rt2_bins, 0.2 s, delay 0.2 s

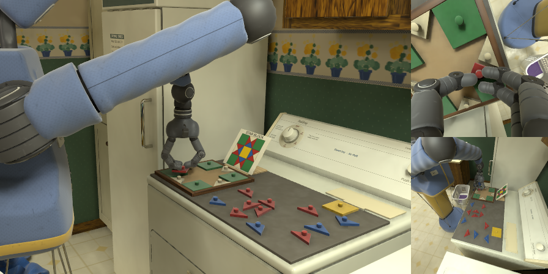R 548 167 51, -1 -1 -100, -97 22 1, 4, tips 0 -15 159, 15 13 160, -15 9 159. Base. Camera 153 -1168 523, 33 91 -25, 94 -33 1

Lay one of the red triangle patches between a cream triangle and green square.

0 129 129 121 128 128 129 254 128 128 128 128 128 128 128 128 128 128 128 128
